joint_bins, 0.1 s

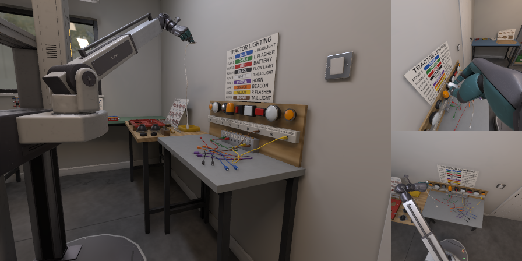R joints -53 124 273 -60 -106 119, 601 424 1420, 69 14 -71, 21 -98 1, 0, tips 18 39 122, 16 61 122, 7 33 70, -8 29 64, -17 31 57. Torso joints 634. Base. Camera 334 -853 1074, 23 96 -17, 97 -23 2

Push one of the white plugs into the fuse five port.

128 128 128 128 128 128 0 128 128 128 128 128 128 128 128 128 128 128 128 128 128 128 128 128 128 128
